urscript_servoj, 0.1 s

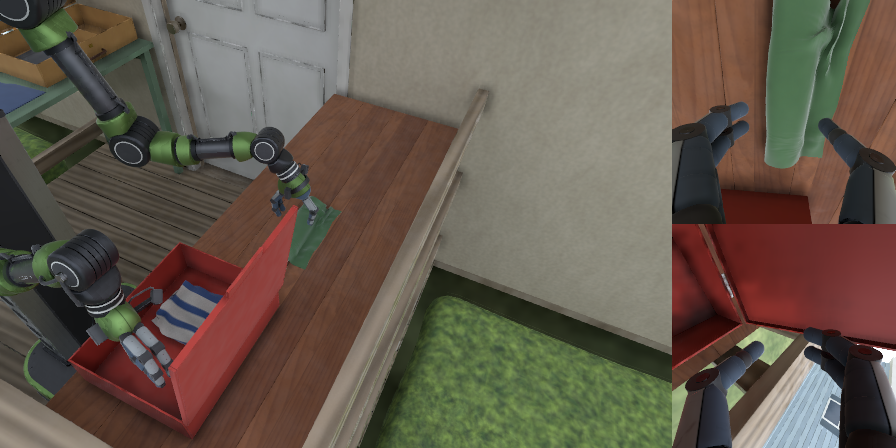R joints -14 17 102 -11 -110 17, 662 -147 231, 77 -18 -61, 62 0 79, 44, tips 0 -31 145, 12 30 147, -12 30 146. L joints 24 12 88 13 -63 158, 567 421 74, -2 2 -100, 100 9 -2, 77, tips 0 48 146, 12 -46 147, -12 -47 147. Torso joints 692. Base. Camera 1065 -295 973, -31 61 -73, 87 49 4
servoj([-0.2468, 0.3029, 1.7807, -0.1957, -1.9153, 0.3017]) # right
rq_move(167) # right
set_thumb([0.000, -0.031, 0.145]) # right
set_index([0.012, 0.030, 0.147]) # right
set_middle([-0.012, 0.030, 0.146]) # right
servoj([0.4232, 0.2172, 1.5330, 0.2183, -1.1064, 2.7637]) # left
rq_move(99) # left
set_thumb([0.000, 0.048, 0.146]) # left
set_index([0.012, -0.046, 0.147]) # left
set_middle([-0.012, -0.047, 0.147]) # left
set_torso([0.692])
set_base([0.000, 0.000, 0.0000])

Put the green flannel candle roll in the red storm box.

servoj([-0.2500, 0.3034, 1.7854, -0.2209, -1.9128, 0.2748]) # right
servoj([0.4396, 0.2356, 1.5040, 0.2263, -1.1102, 2.7760]) # left
rq_move(98) # left
set_index([0.012, -0.047, 0.147]) # left
set_base([0.000, 0.000, -0.0001])
